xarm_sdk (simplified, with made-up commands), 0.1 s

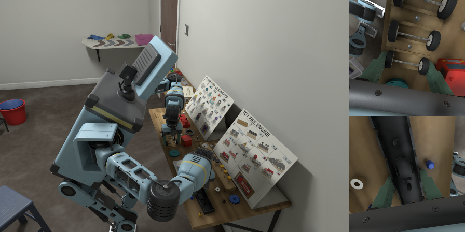R 476 -222 15, 0 0 -100, -95 -32 0, 47. L 344 138 25, 0 0 -100, 96 27 0, 71. Base. Camera 328 -974 871, 2 86 -51, 100 0 4
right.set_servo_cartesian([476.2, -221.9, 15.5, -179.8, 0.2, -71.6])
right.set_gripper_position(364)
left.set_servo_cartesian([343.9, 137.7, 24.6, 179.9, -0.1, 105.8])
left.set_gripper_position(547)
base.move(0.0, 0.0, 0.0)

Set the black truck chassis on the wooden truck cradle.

right.set_servo_cartesian([476.2, -221.9, 30.5, -179.8, 0.2, -71.6])
right.set_gripper_position(297)
left.set_servo_cartesian([343.9, 137.7, 32.6, 180.0, -0.1, 105.8])
left.set_gripper_position(479)
